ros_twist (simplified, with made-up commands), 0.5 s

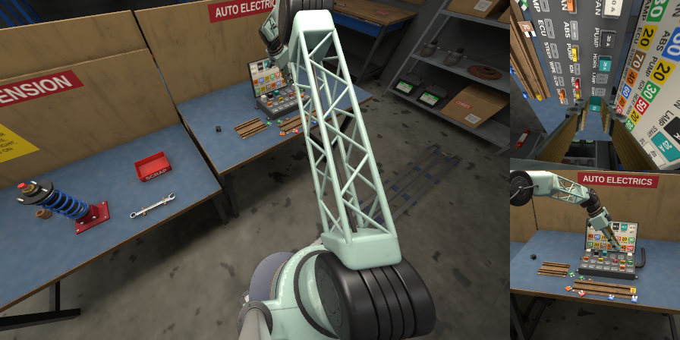R 1162 -119 997, 26 -46 -85, 91 42 5, 26. Base. Camera 52 204 1584, 57 -5 -82, -9 -100 0

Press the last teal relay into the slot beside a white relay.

twist: {linear: {x: 0.045, y: -0.021, z: -0.078}, angular: {x: -0.28, y: -0.03, z: 0.07}}
gripper: {position: 0.017}
cmd_vel: {linear: {x: 0.000, y: 0.000}, angular: {z: 0.000}}
